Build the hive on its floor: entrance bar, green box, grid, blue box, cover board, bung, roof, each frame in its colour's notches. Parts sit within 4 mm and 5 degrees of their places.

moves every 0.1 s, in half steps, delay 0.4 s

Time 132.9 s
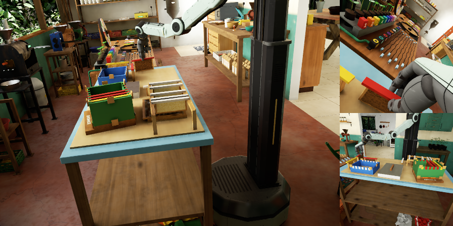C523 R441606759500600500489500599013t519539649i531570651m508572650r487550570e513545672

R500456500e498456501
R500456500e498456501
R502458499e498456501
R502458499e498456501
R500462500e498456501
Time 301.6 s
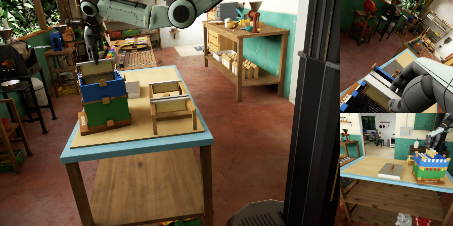C523 R411561552500600500466500594013t520540648i531572650m508571650r486552567e509517510

R501516497
hold
R500500500
hold
hold
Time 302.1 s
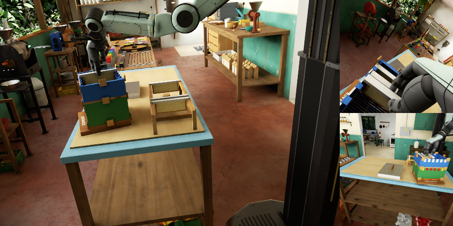C523 R411573553498600505465494594013t520540648i531572650m508571650r486552567e512521509

R502502499
R501506497
R502510499
R500510500t501512497i499494498m500493497
Rt500504499i500498499m500498499
Rt500499500i500501500m500501500
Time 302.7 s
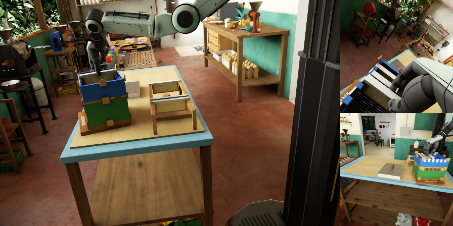C523 R411573553498600505465494594013t520540648i531572650m508571650r486552567e512521509

hold
Ri500501500m500501500
Rt500500499i500501500m500501500
Rt500498500i500503500m500503500
Rm500503500
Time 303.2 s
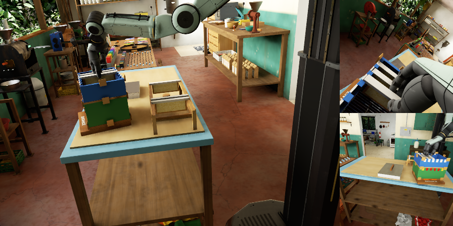C523 R411575552498600505465494594015t519538649i531572650m508572650r486552567e512521509

Rt500498500m500504500
Rt501500500
Rt500501500
Rt500501500i500501500
hold
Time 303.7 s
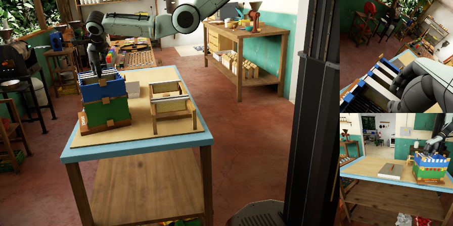C523 R411575552498600505465494594020t519536649i531575650m508575649r486552567e512521509

Rm499502501
Ri500502500
R503498501t500498500i500503500m499504501
R511480500i500505500m500505501r500498505
R523464500t500498500m501505501r500497508
R544464498500504500500i500501500m501501500r500497508
R565476497499506498500t500499500i500499500m501499500r500499507
R580486496497508499500r500500505
R592496495497510499500
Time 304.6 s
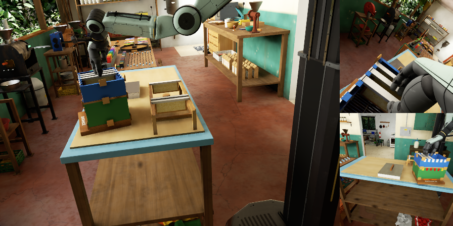C523 R413572552498600506465494594025t520535649i531579650m507580650r486550570e513523509

R599512495497510499500
R598530493497510497500r500500501
R595544492499510496500
R593552493499510496500
R592556494497510497500
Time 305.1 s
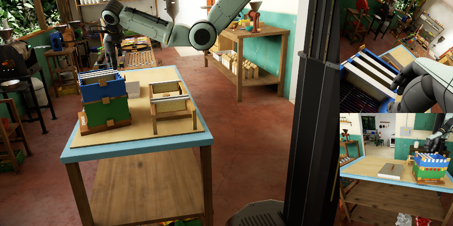C523 R433567551498600505471495596026t519534648i531579650m508579650r486549579e526537507

R589556492497510499500
R590556490499510498500
R590554490499508498500
R588552489497508499500
R584550490497508497500
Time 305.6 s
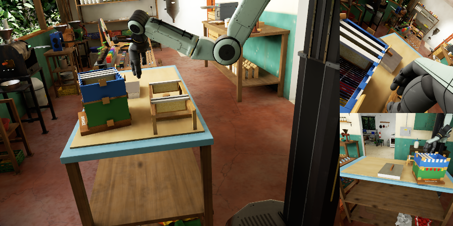C523 R459580549499600502480497598026t519534648i531579650m508579650r486549580e547552504

R574544492497508499500
R555534492499506498500
R535522496499504498500
R515510499
hold
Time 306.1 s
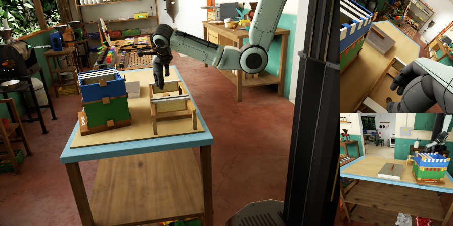C523 R483594546500600501488499599026t519534648i531579650m508579650r486549580e570560500

hold
hold
R500510494
R500520489
R502524493
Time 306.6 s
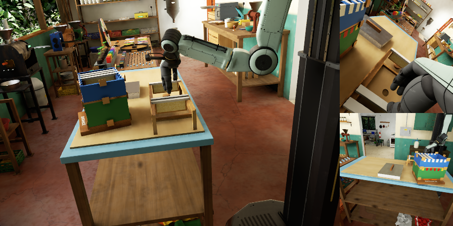C523 R489598546500600500490500600026t519534648i531579650m508579650r486549580e578562499

R501522497
R500514504498500501500
R497504510
R499498513
R499500513
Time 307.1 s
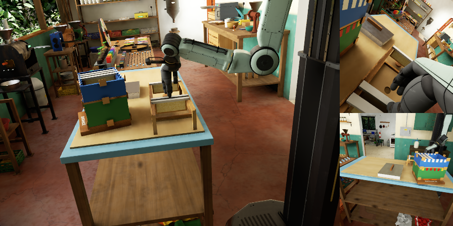C523 R489602544500600500490500600026t519534648i531579650m508579650r486549580e579562498

R498500511
R499500509
R500500500
R501500491
R502504489
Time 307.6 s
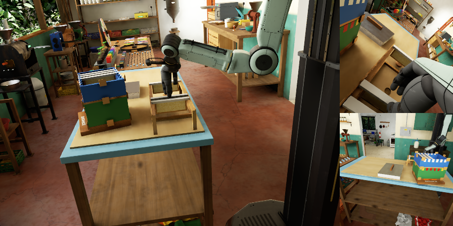C523 R489603547500600499490501600026t519533649i531579650m508579650r486549580e579562499

R501510491
R500512494
R501512497
R502508499
hold
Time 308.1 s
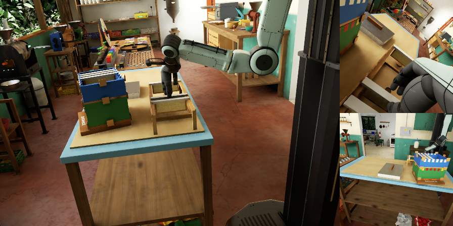C523 R489604546500600500490500600026t519533649i531579650m508579650r486549580e579562499

hold
Rt500503500i500497500m500496500
Rt500504500i500496500m500495500
Rt500504500i500496500m500494500
Rt500504500i500496500m500494500
Rt500504500i500496500m500494499
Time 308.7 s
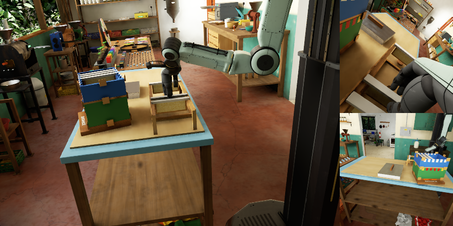C523 R489606545500600500490500600026t519533649i531579650m508579650r486549580e580562498

Rt500499500i500496500m500499499
Ri500495500
Rt500504499i499500500m500497499
Rt501510498i499499499m500495499r500500497
Rt501515496i499498498m500494498r500500496
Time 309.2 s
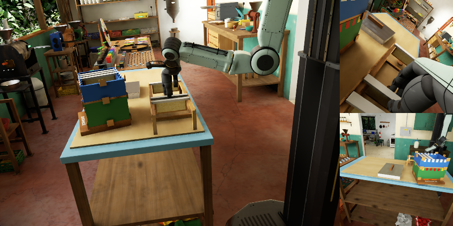C523 R489606545500600500490500600015t520538649i531573650m508572650r486549580e580562498

Rt501513497i499496499
Ri499495499m499493498r500500497
Rr500500497
Rt500511497r500500497
Rm500493497r500501497
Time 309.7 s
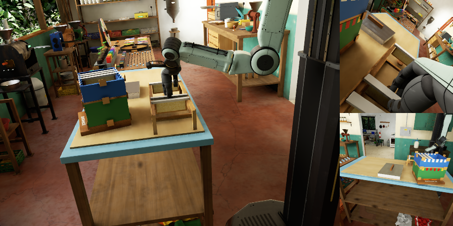C523 R489606545500600500490500600013t520539648i531573650m508571650r486549577e580562498

R500494500t501515495i499493497m500492496r500501497
R500482500t501516495m500491496r500501497
R498472501r500501497
R500468500r500501497
R500466500
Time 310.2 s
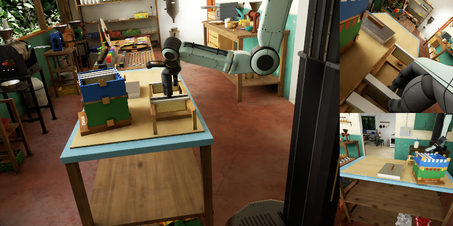C523 R489606545500600500490500600013t520539649i530572650m508571650r486549572e580562498

R500468500
R500468500
R500466500
R494458500
R481444501
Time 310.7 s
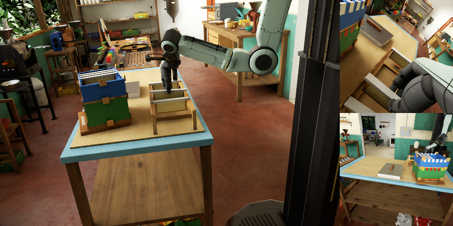C523 R489599545500600500490500600013t520539649i530572649m508570650r486551568e578562499

R462432501499496498500
R441426501499494498500
R430424503500494500500
R428426501500494500500
R428426501500492500500
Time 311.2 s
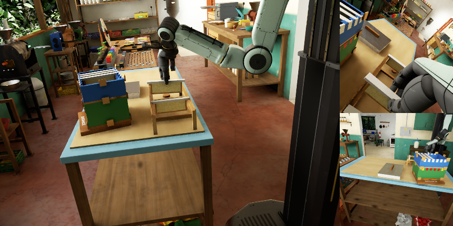C523 R486586546500600500490500600013t520539649i530572649m508570650r486551568e573561500

R428424501500492500500
R422432502500492500500
R413448501501492502500
R404466500501492502500
R399484497501490502500
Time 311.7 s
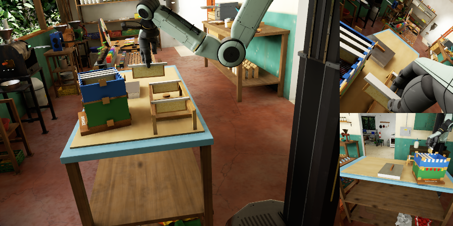C523 R467565546501600500483500599013t520539649i530572649m508570650r486551568e551554503

R398496495501490502500
R397500494501490502500
R400506495499490503500t500516495i499494498m499490495r500501500
R404516495499490503500
R421520495501492502500
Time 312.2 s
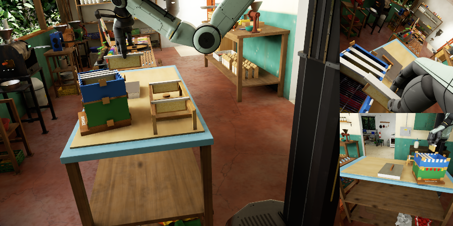C523 R442555546501600500475500597013t520539649i530572649m508570650r486551568e529540506

R445518495501494504500
R469514497
R489506498
hold
hold
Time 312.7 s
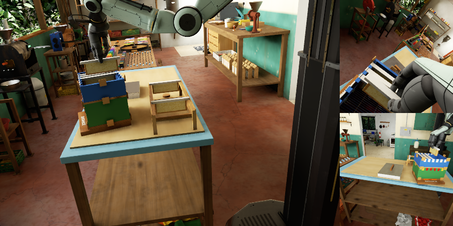C523 R417558545502600500468501595013t520539649i530572649m508570650r486552568e513523506

hold
R500502500
hold
R500502500
hold
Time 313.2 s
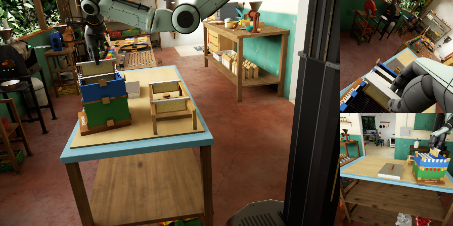C523 R414559544500600500467500594013t520539649i530572649m508570650r486552568e512521506

hold
hold
R500502500499496498500t499516495i500495499
R500506500501492497500
R501514502501492497500
R501524502501492497500
